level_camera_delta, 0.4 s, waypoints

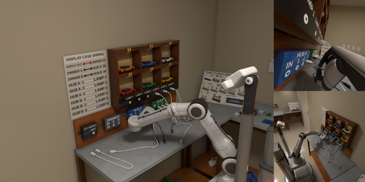R 53 751 1646, 8 68 73, 62 -61 50, 0, tips 25 52 154, 26 80 156, 10 64 89, -14 61 79, -31 60 72. Base. Camera 835, -1 31 95, 100 4 0

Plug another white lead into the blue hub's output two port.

R479500525502501500500t502515493i503485491m500500500r500500499l501499501 B500500500
